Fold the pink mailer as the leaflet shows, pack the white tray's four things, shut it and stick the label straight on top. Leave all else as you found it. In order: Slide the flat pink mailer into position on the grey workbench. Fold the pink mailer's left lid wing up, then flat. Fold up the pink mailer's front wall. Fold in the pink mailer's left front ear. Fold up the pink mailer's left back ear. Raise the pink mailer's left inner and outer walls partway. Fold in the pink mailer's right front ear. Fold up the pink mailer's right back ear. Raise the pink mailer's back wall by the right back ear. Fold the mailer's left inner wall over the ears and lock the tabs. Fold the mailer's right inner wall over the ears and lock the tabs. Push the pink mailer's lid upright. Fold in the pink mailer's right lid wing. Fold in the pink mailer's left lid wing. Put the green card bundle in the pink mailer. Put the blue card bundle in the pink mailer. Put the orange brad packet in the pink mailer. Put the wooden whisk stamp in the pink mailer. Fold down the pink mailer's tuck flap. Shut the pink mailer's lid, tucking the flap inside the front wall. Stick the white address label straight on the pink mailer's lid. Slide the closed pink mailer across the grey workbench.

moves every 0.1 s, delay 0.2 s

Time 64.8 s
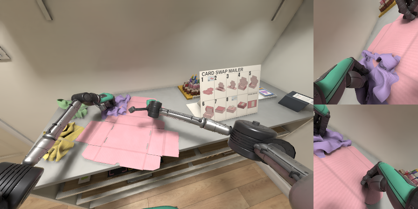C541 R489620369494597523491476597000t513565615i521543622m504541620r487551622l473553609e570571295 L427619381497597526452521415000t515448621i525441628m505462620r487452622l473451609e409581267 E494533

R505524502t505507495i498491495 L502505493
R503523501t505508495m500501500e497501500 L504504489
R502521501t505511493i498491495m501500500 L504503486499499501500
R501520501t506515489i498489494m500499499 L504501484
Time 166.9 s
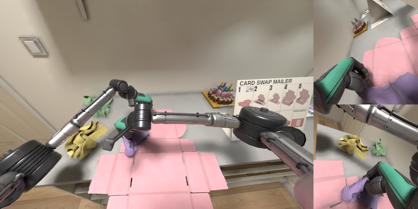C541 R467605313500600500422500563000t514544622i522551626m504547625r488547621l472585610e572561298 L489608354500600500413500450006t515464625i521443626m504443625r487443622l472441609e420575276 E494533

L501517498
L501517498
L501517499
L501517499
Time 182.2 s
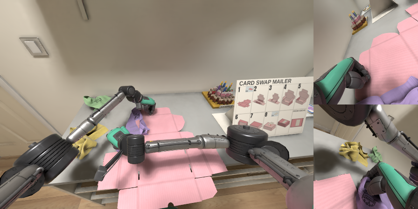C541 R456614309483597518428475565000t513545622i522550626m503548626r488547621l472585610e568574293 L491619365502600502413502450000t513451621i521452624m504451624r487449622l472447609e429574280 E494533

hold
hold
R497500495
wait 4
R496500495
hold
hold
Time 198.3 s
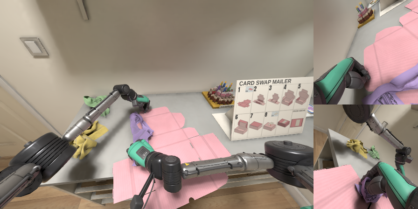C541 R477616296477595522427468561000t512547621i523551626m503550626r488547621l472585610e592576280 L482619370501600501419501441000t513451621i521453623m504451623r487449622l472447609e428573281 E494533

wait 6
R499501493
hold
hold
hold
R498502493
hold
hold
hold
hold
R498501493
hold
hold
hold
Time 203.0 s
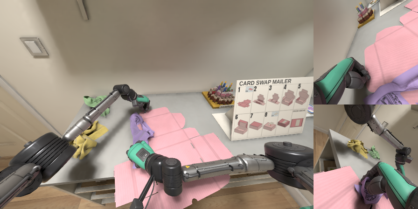C541 R477616295477595522427468561000t512547621i523551626m503550626r488547621l472585610e592577280 L482619370501600500419501441000t513451621i521453623m504451623r487449622l472447609e428573281 E494533

hold
hold
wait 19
R498500499
R498499506
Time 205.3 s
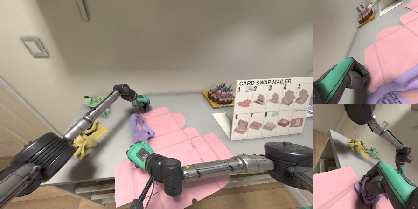C541 R477616295477595522427468561000t512547621i523551626m503550626r488547621l472585610e592577280 L482619370501600500419501441000t513451621i521453623m504451623r487449622l472447609e428573281 E494533

R498497511
R498497512
R499499509
R499500504
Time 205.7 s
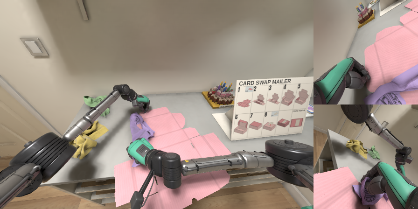C541 R477615299476595520427469561000t512547621i523551626m503550626r488547621l472585610e592575282 L482619370501600501419501441000t513450621i521453623m504451623r487449622l472447609e428573281 E494533

hold
hold
Ri495474487m502486493
Rt506518490i497487494m501496497r499509503l500502500
Rt503485503i500516502m500522502r499524504l500505499
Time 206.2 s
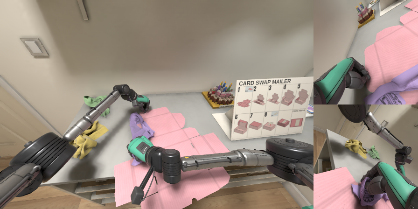C541 R477615300476595520427469561000t512547621i523551626m503550626r488547621l472585610e592575282 L482619370501600501419501441000t513450621i521453623m504451623r487449622l472447609e428573281 E494533

Rt502458504i501540501m499538500r499540501l500507498
Rt503452503i499539499m501539499r498534498l501505499
Rt501463498i498525497m501523497r500517498
R499501503t502478496r501506498 Li498517491
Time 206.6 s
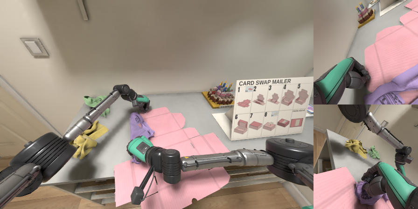C541 R477615299476595520427469561042t514521626i523578628m503579627r486579625l472591608e592575282 L482619370501600501419501441000t513450621i521453623m504451623r487449622l472447609e428573281 E494533

Rt502484497m500502500r502505499l500502499
Rt503488498l500503499
hold
Rl500501500
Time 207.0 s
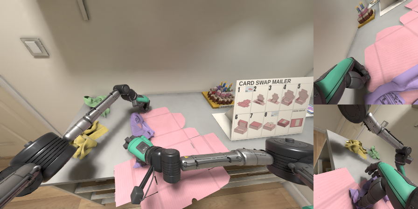C541 R477615300476595520427469561080t513498623i521593625m504594625r487592622l473593608e592575282 L482619370501600501419501441000t513450621i521453623m504451623r487449622l472447609e428573281 E494533

Rt504493499
hold
R500502501t504494499
R500494501e500495504
R500485501t504495499
R500478501t504496499
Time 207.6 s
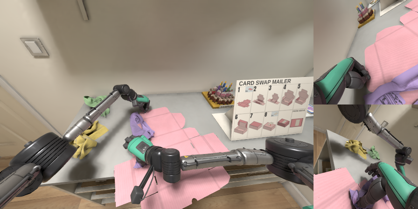C541 R477614300476595520427469561081t515497623i521593625m504593626r488594622l473595607e592574283 L482619370501600501419501441000t513450621i521453623m504451623r487449622l472447609e428573281 E494533

R501477503t500502501
R504478505499498499500t498506501
R509480508498494498500t497506501
R518483511497489496500t498504501
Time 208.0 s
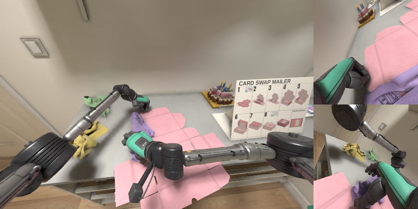C541 R478604300476595519426470560082t517496624i521593625m504593626r488594622l473595607e593570285 L482619370501600501419501441000t513450621i521453623m504451624r487449622l472447609e428573281 E494533

R527488512496486494500
R529490510496486495500
R525491507497488496500
R515495505498493498500e513480494
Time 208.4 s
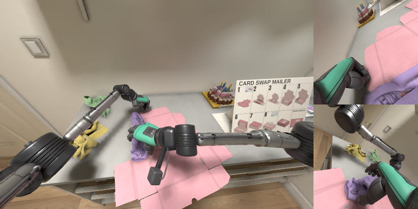C541 R487598303480597511415477547078t515500625i521593625m504593626r488594622l473595607e603557283 L482619370501600501419501441000t513450621i521453623m504451624r487449622l472447609e428573281 E494533

R505499504499497499500e505490499
hold
hold
hold
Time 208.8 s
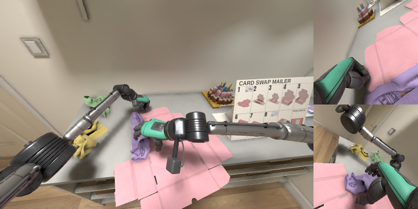C541 R491596303481598509412479542078t515500625i521593625m504593626r488594622l473595607e607552282 L482619370501600501419501441000t513450621i521453623m504451624r487449622l472447609e428573281 E494533

hold
R500501503
R500502504
hold
hold
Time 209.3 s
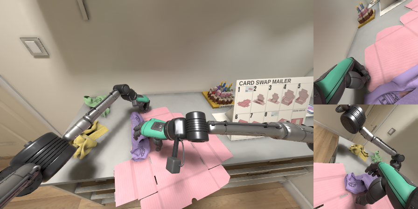C541 R491596303481598509412479542078t515500625i521593625m504593626r488594622l473595607e607552282 L482619370501600501419501441000t513450621i521453623m504451624r487449622l472447609e428573281 E494533

hold
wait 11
R505502510499500499500
R511504519498500497500
R518506528497500496500
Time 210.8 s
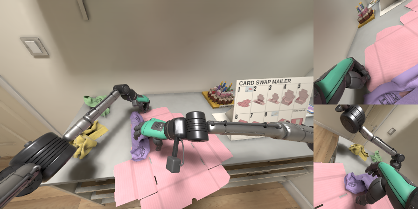C541 R492597305482598509411480542078t515500625i521593625m504593626r488594622l473595607e607551282 L482619370501600501419501441000t513450621i521453623m504451624r487449622l472447609e428573281 E494533

R522507534497500495500
R526507539497500495500
R528508541497500494500
R529508542497500494500
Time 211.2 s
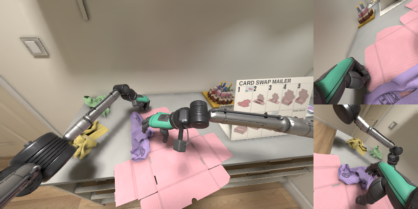C541 R501599317488599505410487542078t515500625i521593625m504593626r488594622l473595607e609548280 L482619370501600501419501441000t513450621i521453623m504451624r487449622l472447609e428573281 E494533

R529509542497500494500
R526509540497500494500
R522509535498500495500
R516511526498500497500
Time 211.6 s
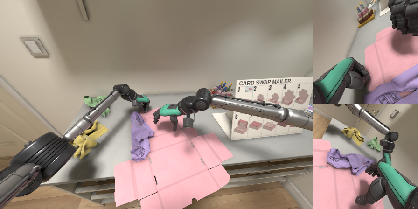C541 R513602333497600501410496543078t515500625i521593625m504593626r488594622l473595607e609547281 L482619370501600501419501441000t513450621i521453623m504451624r487449622l472447609e428573281 E494533

R511514517499501498500
R505516510
R502516507500500499500e498500502
R501517506e498500502
